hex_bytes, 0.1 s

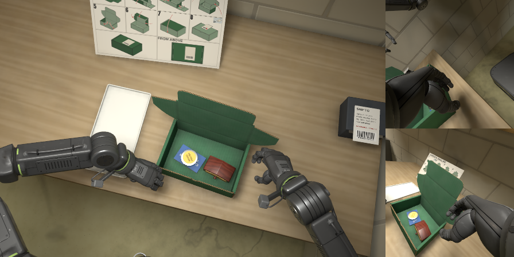R 159 966 219, -34 94 5, -3 -6 100, 30, tips 13 18 104, 17 61 105, 3 61 105, -11 61 102, -23 63 92. L -128 1124 214, 0 100 0, -93 0 37, 30, tips 12 -18 105, 17 -61 105, 3 -61 105, -10 -62 103, -23 -63 92. Base. Camera 2043, 0 95 32, 100 0 0

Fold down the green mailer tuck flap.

8B68A57B07E181788FA0E8008008008008008008008008008008008008008008007258037C4800800800A02800800800800800800800800800800800800800800800800800800
